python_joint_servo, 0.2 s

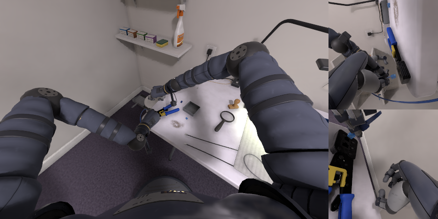R joints 101 8 -147 72 36 15 47, 640 -5 777, 37 6 -93, 6 99 9, 9, tips 18 30 106, 18 64 108, 6 43 74, -10 40 66, -22 39 60. L joints 84 21 -132 120 -17 -81 58, 508 39 801, 84 27 -48, -38 91 -16, 0, tips 15 -39 124, 17 -52 126, 6 -45 63, -10 -43 56, -22 -42 51. Torso joints 615. Base. Head -6 52. Camera 125 -7 1319, 62 -6 -78, -10 -100 0
right.servo_j([1.771, 0.146, -2.561, 1.261, 0.628, 0.264, 0.821])
right.gripper.move(0.009)
right.move_thumb(0.018, 0.030, 0.106)
right.move_index(0.018, 0.064, 0.108)
right.move_middle(0.006, 0.043, 0.074)
right.move_ring(-0.010, 0.040, 0.066)
right.move_little(-0.022, 0.039, 0.060)
left.servo_j([1.470, 0.371, -2.295, 2.089, -0.289, -1.405, 1.004])
left.gripper.move(0.000)
left.move_thumb(0.015, -0.039, 0.124)
left.move_index(0.017, -0.052, 0.126)
left.move_middle(0.006, -0.045, 0.063)
left.move_ring(-0.010, -0.043, 0.056)
left.move_little(-0.022, -0.042, 0.051)
torso.move(0.615)
base.move(0.000, 0.000, 0.000)
head.move(-0.099, 0.901)

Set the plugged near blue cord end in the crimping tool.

right.move_thumb(0.018, 0.030, 0.107)
right.move_ring(-0.010, 0.041, 0.065)
right.move_little(-0.021, 0.039, 0.059)
left.servo_j([1.463, 0.370, -2.289, 2.085, -0.284, -1.407, 0.981])
left.move_thumb(0.016, -0.048, 0.121)
left.move_index(0.018, -0.042, 0.122)
